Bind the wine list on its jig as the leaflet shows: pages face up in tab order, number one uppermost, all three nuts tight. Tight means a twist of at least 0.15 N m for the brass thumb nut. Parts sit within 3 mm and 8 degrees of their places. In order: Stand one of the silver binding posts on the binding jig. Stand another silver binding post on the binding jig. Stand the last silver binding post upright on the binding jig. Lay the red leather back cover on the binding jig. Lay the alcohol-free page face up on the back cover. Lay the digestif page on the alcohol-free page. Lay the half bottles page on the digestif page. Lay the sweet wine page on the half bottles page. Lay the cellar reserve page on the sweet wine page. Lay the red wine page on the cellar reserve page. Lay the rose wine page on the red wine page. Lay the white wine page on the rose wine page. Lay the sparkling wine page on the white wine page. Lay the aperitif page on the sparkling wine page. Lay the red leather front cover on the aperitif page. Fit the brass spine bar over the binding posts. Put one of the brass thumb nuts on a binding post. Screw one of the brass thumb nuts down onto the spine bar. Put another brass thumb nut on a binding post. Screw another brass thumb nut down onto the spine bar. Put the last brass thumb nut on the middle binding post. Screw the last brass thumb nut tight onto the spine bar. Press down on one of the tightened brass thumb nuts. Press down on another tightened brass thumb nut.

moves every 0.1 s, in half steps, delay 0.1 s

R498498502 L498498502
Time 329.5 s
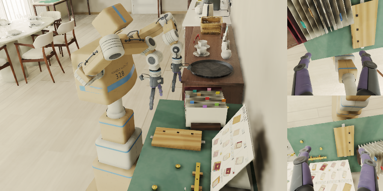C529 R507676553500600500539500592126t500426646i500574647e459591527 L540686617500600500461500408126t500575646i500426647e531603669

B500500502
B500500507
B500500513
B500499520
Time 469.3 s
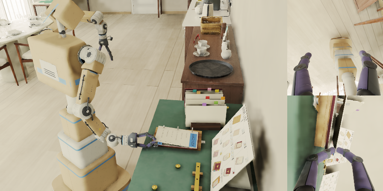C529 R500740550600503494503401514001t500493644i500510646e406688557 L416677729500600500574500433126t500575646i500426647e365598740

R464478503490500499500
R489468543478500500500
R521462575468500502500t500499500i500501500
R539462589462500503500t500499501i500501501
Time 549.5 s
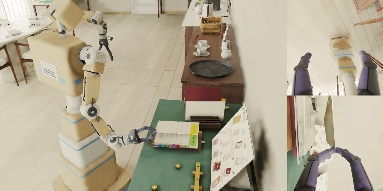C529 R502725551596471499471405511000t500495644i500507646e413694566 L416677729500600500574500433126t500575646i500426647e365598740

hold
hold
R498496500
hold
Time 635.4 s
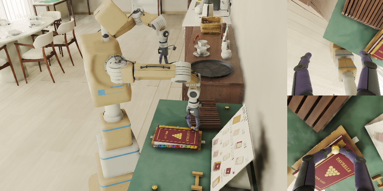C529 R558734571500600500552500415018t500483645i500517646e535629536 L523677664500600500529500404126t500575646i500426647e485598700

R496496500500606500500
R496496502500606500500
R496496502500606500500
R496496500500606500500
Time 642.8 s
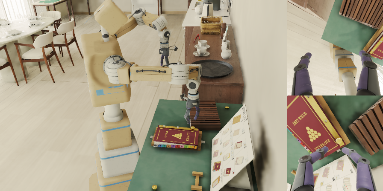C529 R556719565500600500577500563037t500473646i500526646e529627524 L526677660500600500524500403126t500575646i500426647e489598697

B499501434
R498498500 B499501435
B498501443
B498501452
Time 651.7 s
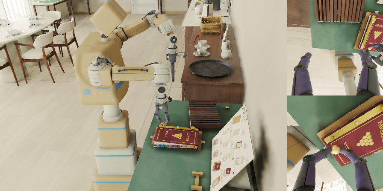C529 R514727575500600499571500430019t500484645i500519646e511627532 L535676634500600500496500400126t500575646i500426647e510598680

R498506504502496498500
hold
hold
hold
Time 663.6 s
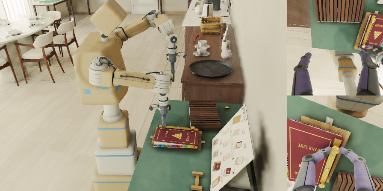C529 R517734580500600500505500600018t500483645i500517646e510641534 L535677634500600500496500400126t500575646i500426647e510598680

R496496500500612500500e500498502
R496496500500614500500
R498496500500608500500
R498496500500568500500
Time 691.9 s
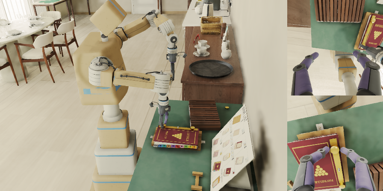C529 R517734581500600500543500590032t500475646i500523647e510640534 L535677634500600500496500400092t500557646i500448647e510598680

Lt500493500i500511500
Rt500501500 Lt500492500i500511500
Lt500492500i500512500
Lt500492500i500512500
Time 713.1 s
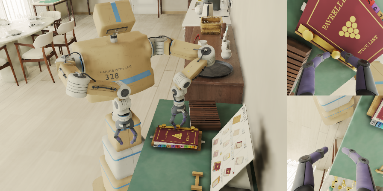C529 R465719523500600500600500507036t500473646i500526647e422624506 L538733576499600500416499446028t500523646i500479646e578634597

L498496500500386500500i500499500
L498498502502388500500
L498498502502388500500
L498498500500388500500i500499500e500506502
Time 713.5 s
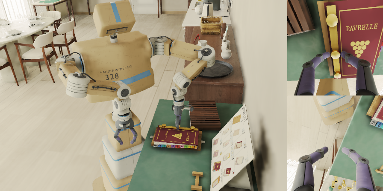C529 R465719523500600500600500507036t500473646i500526647e422624506 L538733576500600500483500401028t500523646i500478646e578636598

L498498500500386500500
L496496500500388500500
L496496502500388500500
L498498502500388500500e498504500
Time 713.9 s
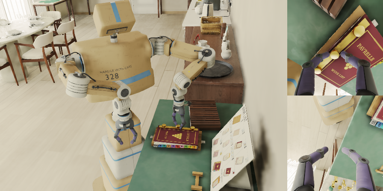C529 R465719523500600500600500507036t500473646i500526647e422624506 L538733576499600500561500421029t500523646i500477646e579638599

L498498500502384500500
L498496500502386500500
L496496502500390500500
L496498502500388500500
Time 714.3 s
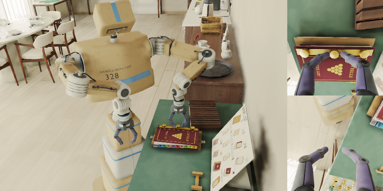C529 R465719523500600500600500507036t500473646i500526647e422624506 L538733576500600500600500493029t500523646i500477646e579639600

L498498500500386500500
L498498500500386500500e500504500
L498496500500386500500e497488492
L498496502500386500500
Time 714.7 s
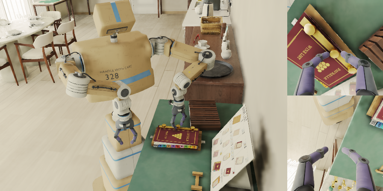C529 R465719523500600500600500507036t500473646i500526647e422624506 L538734576500600500573500568029t500523646i500477646e579641601

L498496502500386500500e498498498
L496498502500396500500
L496498500500434500500
L498498502
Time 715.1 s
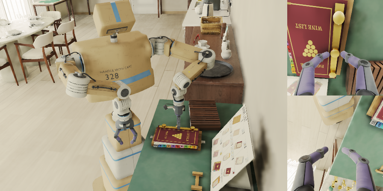C529 R465719523500600500600500507036t500473646i500526647e422624506 L538733576500600500500500600029t500523646i500477646e579640600

hold
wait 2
L498496500500500500500
L496498500t500496500i500504500
L494500500
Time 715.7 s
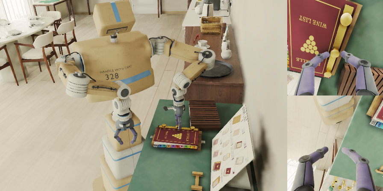C529 R465719523500600500600500507036t500473646i500526647e422624506 L538733576500600500490500599029t500523646i500477646e579641600

L494502500t500496500i500504500
Lt500496500i500504500
L496498500t500497499i500506498
Lt500487495i500520492
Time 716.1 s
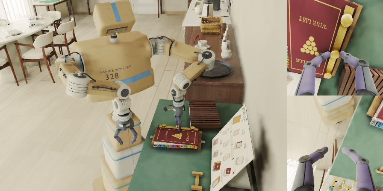C529 R465719523500600500600500507036t500473646i500526647e422624506 L538734576500600500489500599022t500519646i500480647e578641600

Lt500479490i500532484
Lt500476488i500535481
Lt500475488
hold
Lt500476489
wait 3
L496496500500524500500
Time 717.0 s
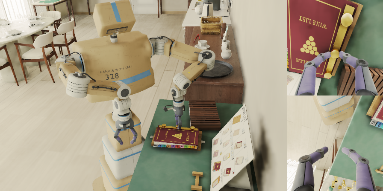C529 R466719523500600500600500507036t500473646i500526647e422624506 L538734576500600500489500599018t500517645i500483646e578641600

L494496500500570500500
L494496502500602500500e500488494
L494496502500614500500
L496496502500616500500
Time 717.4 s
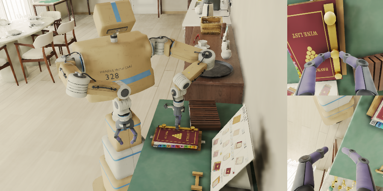C529 R466719523500600500600500507036t500473646i500526647e422624506 L538734576500600500541500591018t500517645i500483646e578640599

L496496502500614500500
L496496502500614500500e497488492
L496496502500614500500
L496496504500614500500
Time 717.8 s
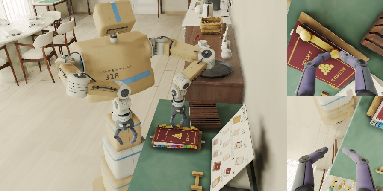C529 R465719523500600500600500507036t500473646i500526647e422624506 L538734575500600500595500531018t500517645i500483646e578638599

L496496504500614498500
L496496504500614498500e495490490
L496496504500616500500
L498496504500614500500
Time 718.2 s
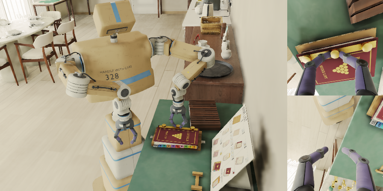C529 R465719523500600500600500507036t500473646i500526647e422624506 L538734576500600500587500451018t500517645i500483646e578637597

L498496502500616498500e495488490
L498496502500614498500
L500496502500616500500
L500496502500614500500
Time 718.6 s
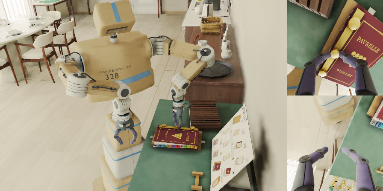C529 R465719523500600500600500507036t500473646i500526647e422624506 L537734576500600500521500402018t500517645i500483646e577635596

L500496502500612498500e497484490
L500496502498614498500
L500494500498614500500
L500494500500612500500
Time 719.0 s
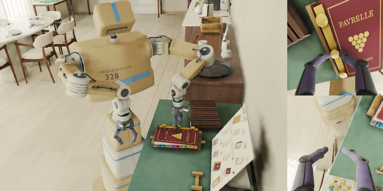C529 R465719523500600500600500507036t500473646i500526647e422624506 L538734576500600500442500419018t500517645i500483646e576632595

L498496500500612500500e498500498
L498496500498612500500
L498494498498612500500
L498494498500612498500
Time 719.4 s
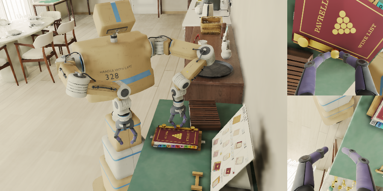C529 R465719523500600500600500507036t500473646i500526647e422624506 L538734576500600500401500488018t500517645i500483646e577632595

L498496500500612498500
L498494500500588500500
L496494500500544502500
hold
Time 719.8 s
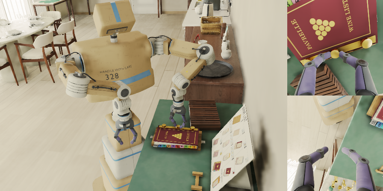C529 R465719523500600500600500507036t500473646i500526647e422624506 L538734576500600500416500554018t500517645i500483646e576631594

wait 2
Lt500488495i500519492
Lt500501500i500501500
L496494500t500502500i500498500
Lt500503500i500497500
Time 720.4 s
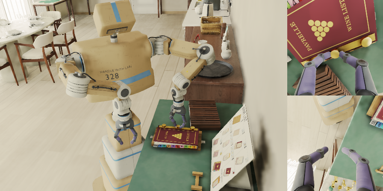C529 R465719523500600500600500507036t500473646i500526647e422624506 L538734576500600500417500556020t500518645i500482646e576630594

hold
hold
L498498500500476498500
L498498500500432498500
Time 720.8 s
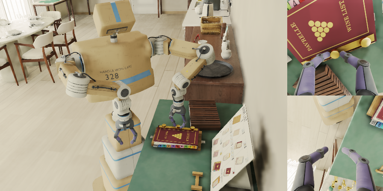C529 R465719523500600500600500507036t500473646i500526647e422624506 L538734576499600500417499556025t500521645i500479646e576630594

L498498502500398500500t500501500i500499500
L498496502500388500500t500502500e504506506
L498496502500388500500
L498498502500388500500i500499500
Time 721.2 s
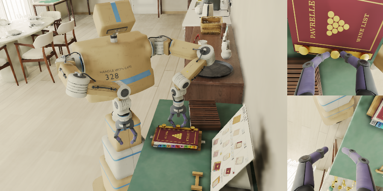C529 R465719523500600500600500507036t500473646i500526647e422624506 L538734576500600500400500495027t500522645i500478646e577632595

L498498502500390500500
L498496500500388500500
L498496502500386500500e500504502
L496498502500388500500
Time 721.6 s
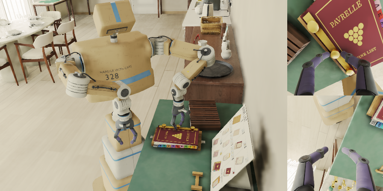C529 R465719523500600500600500507036t500473646i500526647e422624506 L538734576499600500436499423029t500523645i500478646e578634597

L496498500502386500500
L498498500502386500500
L498496500500388498500
L498496502500388498500e500504500
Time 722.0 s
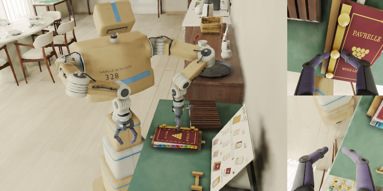C529 R465719523500600500600500507036t500473646i500526647e422624506 L538734576499600500514500401029t500523645i500477646e578636598

L498498502500390500500
L496498500500388500500
L496498500500386500500
L498496502500386500500
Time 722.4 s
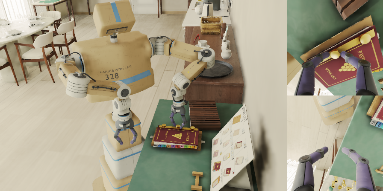C529 R465719523500600500600500507036t500473646i500526647e422624506 L538734576500600500582500443029t500523645i500477646e578638598

L498496502500388500500e502504504
L498498502500390500500
L498498500500388500500
L498498500500386500500
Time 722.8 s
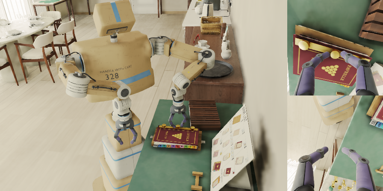C529 R465719523500600500600500507036t500473646i500526647e422624506 L538734576500600500597500523029t500523645i500477646e578640599

L496496500500386500500e502504502
L496496500500388500500
L498496500500388500500e500488494
L498498502500386500500
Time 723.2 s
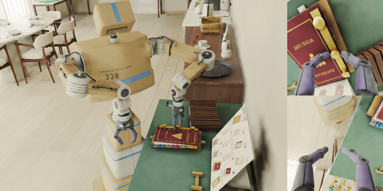C529 R465719523500600500600500507036t500473646i500526647e422624506 L538734576500600500549500587029t500523645i500477646e578641600

L498498502500412500500
L498498502500458500500
L498496500500488500500
hold
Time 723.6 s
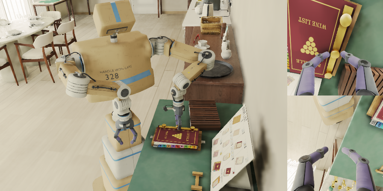C529 R465719523500600500600500507036t500473646i500526647e422624506 L538734576500600500490500600029t500523645i500477646e578641600

hold
L496498502
Lt500496500i500504500
hold
L498498500
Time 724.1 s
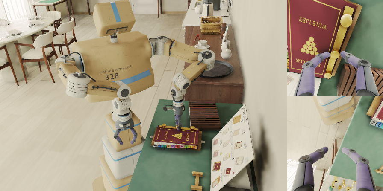C529 R465719523500600500600500507036t500473646i500526647e422624506 L538734576500600500490500599028t500522645i500478646e578641600

Lt500496500i500504500
L498498502t500501500i500504500
Lt500497499i500505498
Lt500488495i500519492
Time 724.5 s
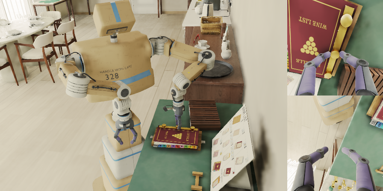C529 R465719523500600500600500507036t500473646i500526647e422624506 L538734576500600500490500599022t500520646i500482647e578641600

Lt500478490i500530484
Lt500476488i500534481
hold
Lt500477489
hold
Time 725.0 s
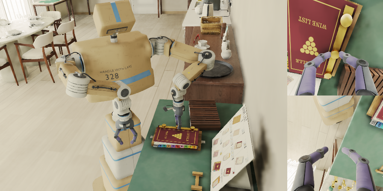C529 R465719523500600500600500507036t500473646i500526647e422624506 L538734576500600500490500599017t500517644i500483645e578641600

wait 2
L498496500500506500500
L498496500500546500500e500492496
L498496500500588500500
L496496502500608500500
